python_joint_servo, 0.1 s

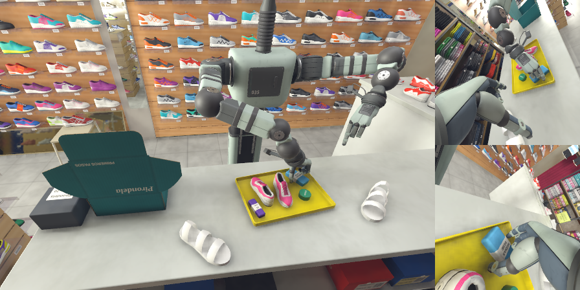R joints 92 13 74 87 42 -24 -131, 425 76 21, 11 8 -99, -52 85 1, 41, tips 13 3 104, 13 76 105, 5 37 63, -8 34 56. L joints 111 73 91 126 66 -14 -80, 418 226 185, -1 0 -100, -64 77 1, 61, tips 13 11 103, 13 -89 104, 5 -36 63, -9 -34 56. Torso joints 834. Base. Camera 955 -282 586, -80 8 -59, 10 99 -1
right.servo_j([1.599, 0.220, 1.291, 1.521, 0.726, -0.414, -2.294])
right.gripper.move(0.041)
right.move_thumb(0.013, 0.003, 0.104)
right.move_index(0.013, 0.076, 0.105)
right.move_middle(0.005, 0.037, 0.063)
right.move_ring(-0.008, 0.034, 0.056)
left.servo_j([1.946, 1.281, 1.581, 2.192, 1.153, -0.239, -1.389])
left.gripper.move(0.061)
left.move_thumb(0.013, 0.011, 0.103)
left.move_index(0.013, -0.089, 0.104)
left.move_middle(0.005, -0.036, 0.063)
left.move_ring(-0.009, -0.034, 0.056)
torso.move(0.834)
base.move(0.000, 0.000, 0.000)

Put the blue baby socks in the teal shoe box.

right.gripper.move(0.036)
right.move_thumb(0.013, 0.006, 0.104)
right.move_index(0.013, 0.071, 0.105)
right.move_ring(-0.009, 0.034, 0.056)
left.gripper.move(0.057)
left.move_thumb(0.013, 0.007, 0.104)
left.move_index(0.013, -0.086, 0.104)
left.move_ring(-0.009, -0.033, 0.056)
